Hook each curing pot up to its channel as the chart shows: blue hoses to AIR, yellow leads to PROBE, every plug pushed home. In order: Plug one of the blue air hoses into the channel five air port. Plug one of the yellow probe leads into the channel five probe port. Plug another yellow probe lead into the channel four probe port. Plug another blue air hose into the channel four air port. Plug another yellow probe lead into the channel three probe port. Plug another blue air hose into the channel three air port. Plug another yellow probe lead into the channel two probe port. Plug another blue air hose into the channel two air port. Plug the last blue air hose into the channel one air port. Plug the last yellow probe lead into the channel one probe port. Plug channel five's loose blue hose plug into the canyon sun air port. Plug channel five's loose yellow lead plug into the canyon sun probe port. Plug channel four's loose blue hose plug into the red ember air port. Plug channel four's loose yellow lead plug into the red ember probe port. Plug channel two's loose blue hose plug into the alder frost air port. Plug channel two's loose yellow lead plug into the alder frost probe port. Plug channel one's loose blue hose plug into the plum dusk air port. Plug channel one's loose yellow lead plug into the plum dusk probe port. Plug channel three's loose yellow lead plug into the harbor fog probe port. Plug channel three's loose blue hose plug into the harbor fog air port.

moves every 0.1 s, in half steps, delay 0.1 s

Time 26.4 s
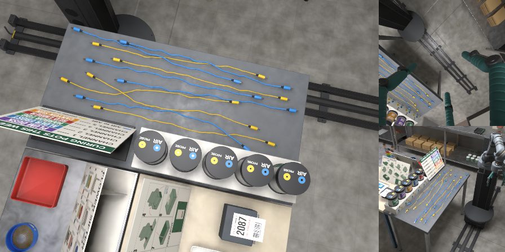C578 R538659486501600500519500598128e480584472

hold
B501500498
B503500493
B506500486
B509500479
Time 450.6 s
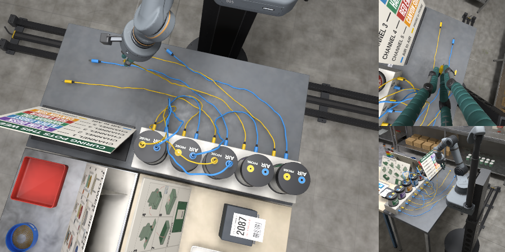C578 R456698343466594509432469567015e500594382

R554436427477514472500
R556444427477514472500
R558452426477514474500
R560462426477516474500
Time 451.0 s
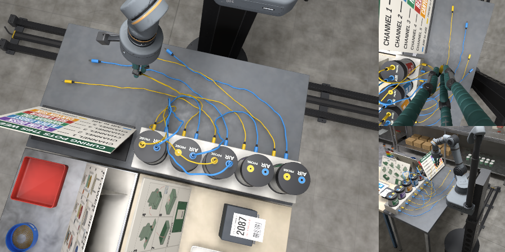C578 R467685328485599495436494577015e501592383

R563468425475516471500
R563472425475514471500
R562472427477514474500
R559476424476514476500
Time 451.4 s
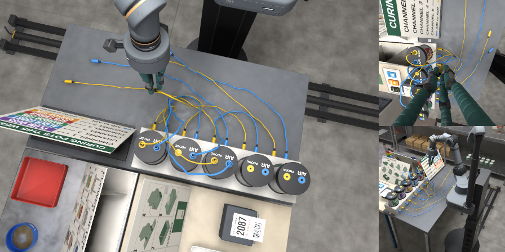C578 R480678313503598479446519582015e502593381

R554482420478514476500
R545490415480512477500
R536498411483510480500
R527510412484508485500
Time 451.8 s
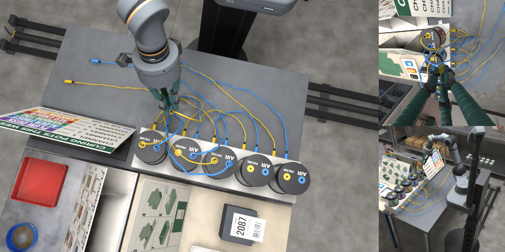C578 R491675296515592464459539582015e501595374

R520522420485508487500
R514538440488506490500
R509550459494504494500
R503562476
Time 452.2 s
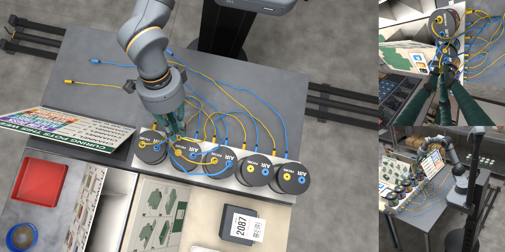C578 R495681281521587456466549581015e499600365

R501566490
R501560498
R499548502
R501534502
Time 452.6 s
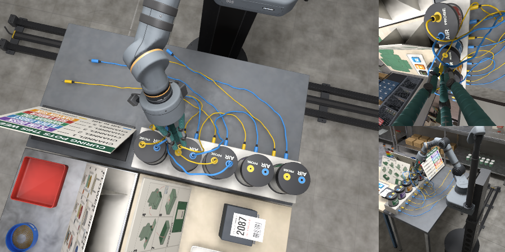C578 R495693278522587455467549580015e497604361

R500520500
R500510500
hold
hold
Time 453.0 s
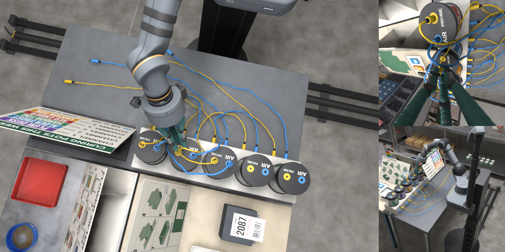C578 R495697278521587455467549580015e497605360

hold
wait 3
R500500500498500499500
hold
hold
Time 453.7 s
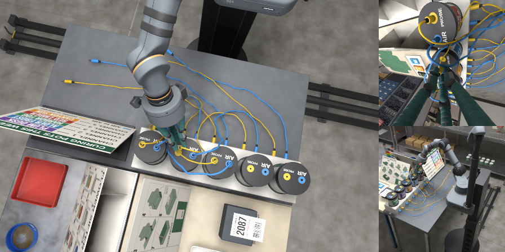C578 R495697279522586455467550580015e497605360

hold
hold
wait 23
R502510499
R502518499e494516500
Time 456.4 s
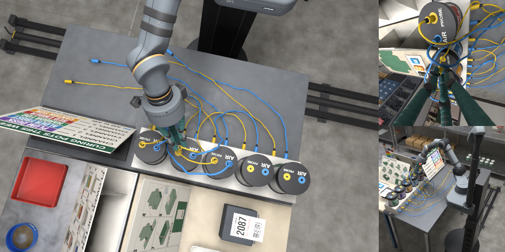C578 R495698278522587455467550580015e497605360

R496520493498500499500
R486514490
R482508484
R481504481
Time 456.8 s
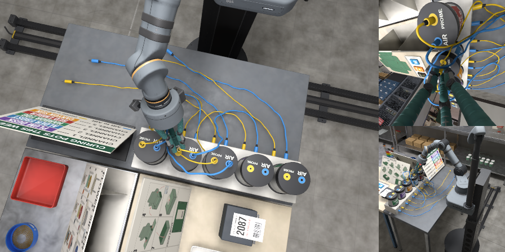C578 R493701276522586454467551580015e494609358

R487500488
R497498497
R505496506
R511498512
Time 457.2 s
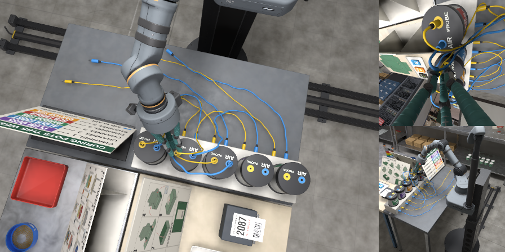C578 R492701275522586454467551580015e494610358

R508500509
hold
hold
hold
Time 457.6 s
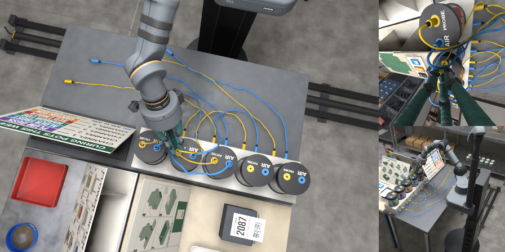C578 R493701276522586454467551580015e494609359

hold
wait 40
R498502499
R497504497
R492502491
